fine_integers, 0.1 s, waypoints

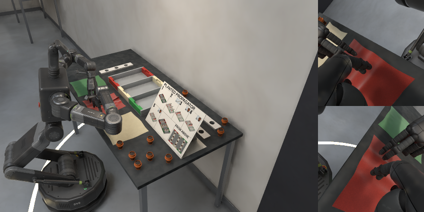R 282 -32 38, 1 -5 -100, -20 98 -5, 96, tips 15 -12 123, 24 106 124, 6 106 125, -10 40 66, -22 39 60. L 266 149 39, 1 5 -100, 17 98 5, 96, tips 15 12 123, 24 -105 124, 7 -106 125, -10 -40 66, -21 -39 60. Base. Camera 140 -1580 1157, 29 76 -59, 93 -36 1
28227,-3231,3766,-3196,31216,-778,9600,1502,-1246,12280,2375,10605,12418,620,10609,12512,-958,4038,6622,-2170,3869,6000,26587,14881,3872,2658,31280,735,9600,1482,1204,12298,2409,-10548,12429,651,-10600,12529,-1008,-4040,6606,-2127,-3905,5964,0,0,0

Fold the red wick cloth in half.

27797,-3404,2981,-3229,31210,-944,9600,1498,-1254,12277,2366,10444,12434,606,10669,12475,-962,4071,6490,-2155,3871,6011,26122,14847,3021,2431,31346,707,9600,1475,1214,12353,2342,-10631,12488,646,-10621,12526,-1020,-4081,6597,-2059,-3900,5927,-1,0,0
